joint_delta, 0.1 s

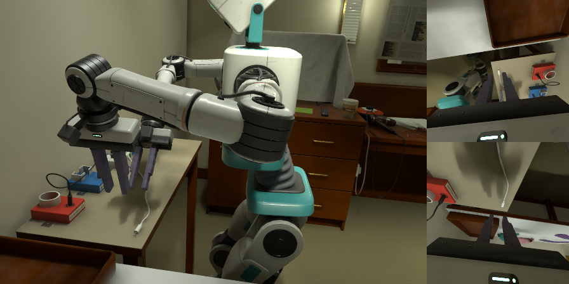R joints 88 1 -103 97 -105 33 15, 343 249 106, 1 70 -71, -100 1 0, 26. L joints 86 95 -75 110 -69 95 -74, 332 414 187, -1 -30 -95, 100 -3 0, 26. Torso joints 332. Base. Camera 62 1032 527, 10 -94 -34, -99 -12 5

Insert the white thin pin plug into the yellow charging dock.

R469438493446461499527500 L500500500500500500500500 B500500500
